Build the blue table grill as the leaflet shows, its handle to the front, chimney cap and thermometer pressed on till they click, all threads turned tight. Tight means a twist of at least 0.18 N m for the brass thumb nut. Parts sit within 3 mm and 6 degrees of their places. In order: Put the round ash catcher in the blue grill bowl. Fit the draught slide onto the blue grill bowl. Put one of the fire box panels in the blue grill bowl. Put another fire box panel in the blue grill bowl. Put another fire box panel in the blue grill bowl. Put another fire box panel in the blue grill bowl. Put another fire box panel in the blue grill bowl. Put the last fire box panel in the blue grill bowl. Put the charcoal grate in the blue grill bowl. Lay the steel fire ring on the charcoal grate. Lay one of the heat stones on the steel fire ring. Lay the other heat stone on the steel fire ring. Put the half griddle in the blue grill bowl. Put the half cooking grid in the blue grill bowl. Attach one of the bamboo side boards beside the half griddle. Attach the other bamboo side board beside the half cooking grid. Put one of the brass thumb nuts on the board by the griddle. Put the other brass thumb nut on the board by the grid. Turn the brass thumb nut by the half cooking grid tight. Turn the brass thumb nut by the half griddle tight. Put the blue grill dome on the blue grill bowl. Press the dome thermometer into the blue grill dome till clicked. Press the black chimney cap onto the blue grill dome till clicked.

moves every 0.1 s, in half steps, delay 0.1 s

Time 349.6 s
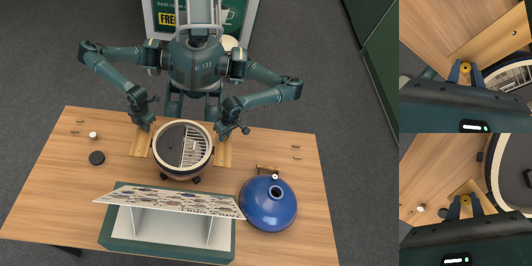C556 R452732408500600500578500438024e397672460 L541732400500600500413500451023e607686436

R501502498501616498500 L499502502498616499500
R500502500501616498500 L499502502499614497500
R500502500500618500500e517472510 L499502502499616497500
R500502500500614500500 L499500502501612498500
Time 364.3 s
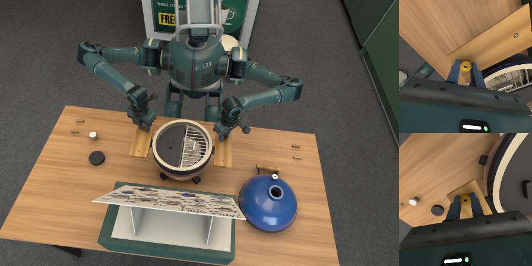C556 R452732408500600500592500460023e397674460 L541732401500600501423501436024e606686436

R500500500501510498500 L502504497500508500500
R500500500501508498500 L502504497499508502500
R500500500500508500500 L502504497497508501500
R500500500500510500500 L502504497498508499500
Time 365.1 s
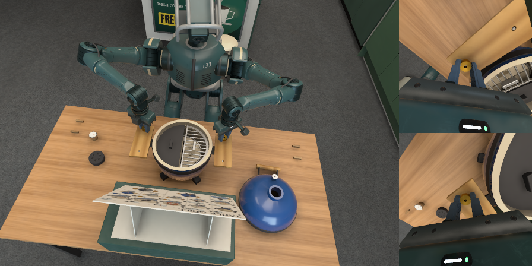C556 R452732408500600500587500450023e397673460 L541732401500600501416501446023e606686436

R500500500501510498500 L499504497499508502500
R500500500501510498500 L500504496499508502500
R500500500500500500500 L500500500500498500500
hold
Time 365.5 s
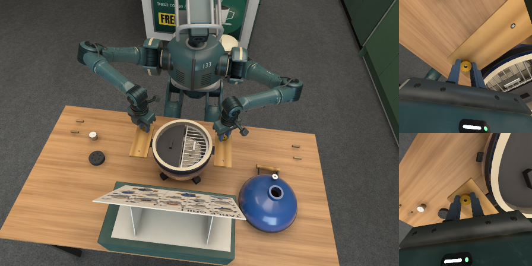C556 R452732408500600500584500446023e397673460 L541732401500600501413501450023e606687436

hold
hold
hold
L500500500500508500500
L500500500500516500500
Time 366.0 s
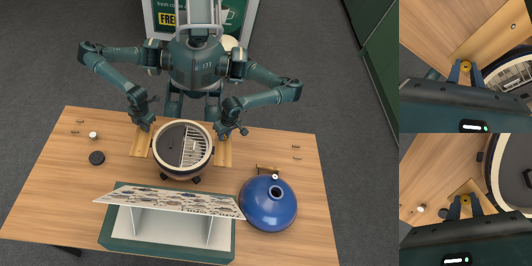C556 R452732408500600500584500446023e397673460 L541732401500600501414501449023e606687435

L500500500500522500500
L500500500500522500500
L500500500500518500500
R500500500500500500500 L500500500500500500500
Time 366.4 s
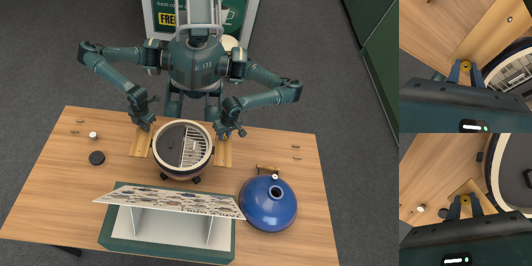C556 R452732408500600500584500447023e397673460 L541732401500600501408501461023e606687435

hold
hold
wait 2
R500500500500500500515 L500500500500498500515
hold
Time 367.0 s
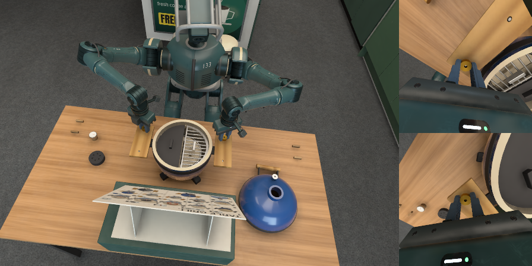C556 R452732408500600500585500447023e397673460 L541732401501600501408501460023e606687435

hold
hold
hold
hold
R500500500500500500462 L500500500500500500462
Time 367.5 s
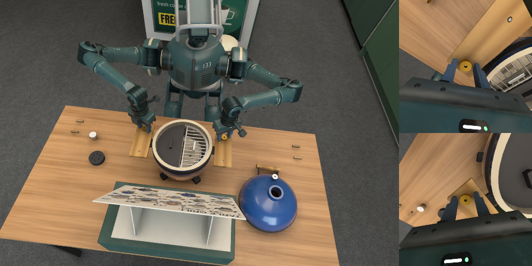C556 R452732408500600500585500447038e397673460 L541732401500600501408501460038e606687435

hold
hold
hold
hold
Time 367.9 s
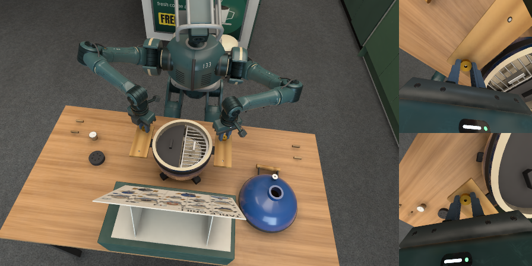C556 R452732408500600500585500447023e397673460 L541732401500600501408501460023e606687435

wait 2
R500500500500504500500 L500500500500502500500
R500500500500506500500 L500500500500506500500
R500500500500508500500 L500500500500508500500
R500500500500510500500 L500500500500510500500
hold
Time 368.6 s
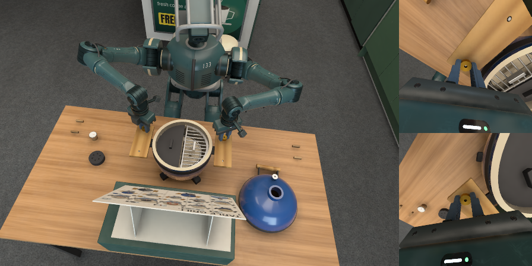C556 R452732408500600500583500445023e397673460 L541732401501600501408501461023e606688435

R500500500500498500500 L500500500500498500500
hold
hold
hold
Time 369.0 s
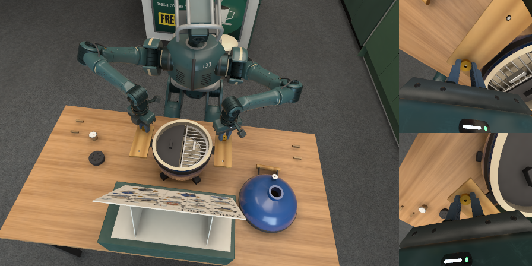C556 R452732408500600500583500444023e397673460 L541732401501600501407501462023e606688435

hold
R500500500500502500500 L500500500500502500500
R500500500500504500500 L500500500500504500500
R500500500500508500500 L500500500500508500500
R500500500500510500500 L500500500500510500500
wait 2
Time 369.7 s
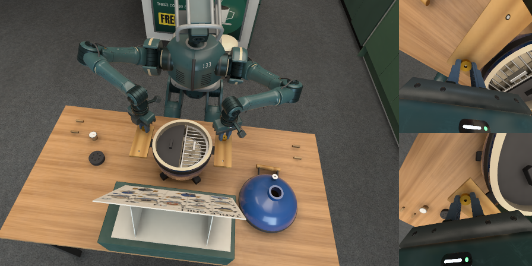C556 R452732409500600500581500442023e397673460 L541732401501600501406501465023e606688435

R500500500500504500515 L500500500500504500515
hold
hold
hold
